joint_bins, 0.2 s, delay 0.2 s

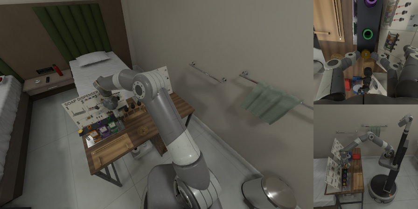R joints -26 46 22 76 -38 72 0, 567 425 149, 0 1 -100, 85 52 1, 29, tips 0 -27 175, 30 109 168, 0 24 177, -30 108 170. Torso joints 761. Base. Camera 19 150 823, 67 -6 -74, -8 -100 0

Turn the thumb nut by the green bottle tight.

135 131 140 128 118 130 57 45 128 126 128 128 128 128 128 131 128 128 128 128 128 128 128 128
